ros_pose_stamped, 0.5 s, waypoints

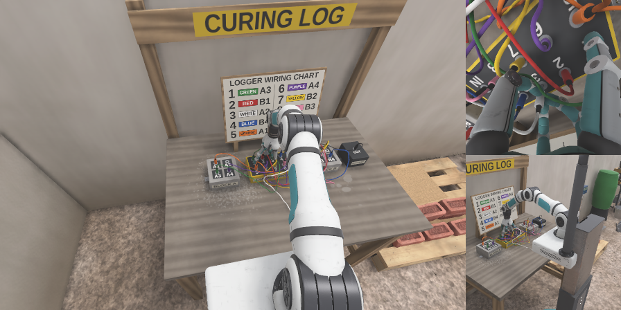R 728 -163 82, 0 -5 -100, 100 0 0, 9, tips 0 -13 132, 96 -31 142, 6 7 129, -8 12 132, -102 -33 139. Base. Camera 19 172 976, 63 -12 -76, -18 -98 0
pose: {position: {x: 0.7279, y: -0.1630, z: 0.0822}, orientation: {x: 0.706, y: 0.708, z: -0.019, w: 0.018}}
gripper: {position: 0.0085}
thumb: {thumb_x: 0.0000, thumb_y: -0.0130, thumb_z: 0.1317}
index: {index_x: 0.0955, index_y: -0.0310, index_z: 0.1419}
middle: {middle_x: 0.0057, middle_y: 0.0074, middle_z: 0.1287}
ring: {ring_x: -0.0079, ring_y: 0.0121, ring_z: 0.1320}
little: {little_x: -0.1019, little_y: -0.0328, little_z: 0.1386}
base: {forward: 0.0000, left: 0.0000, turn_left: 0.000}

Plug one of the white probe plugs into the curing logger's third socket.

pose: {position: {x: 0.7269, y: -0.1644, z: 0.1087}, orientation: {x: 0.706, y: 0.708, z: 0.001, w: 0.002}}
gripper: {position: 0.0234}
thumb: {thumb_x: 0.0000, thumb_y: -0.0203, thumb_z: 0.1327}
index: {index_x: 0.1126, index_y: -0.0368, index_z: 0.1288}
middle: {middle_x: 0.0117, middle_y: 0.0154, middle_z: 0.1327}
ring: {ring_x: -0.0121, ring_y: 0.0156, ring_z: 0.1328}
little: {little_x: -0.1121, little_y: -0.0368, little_z: 0.1297}
base: {forward: 0.0001, left: -0.0002, turn_left: 0.000}
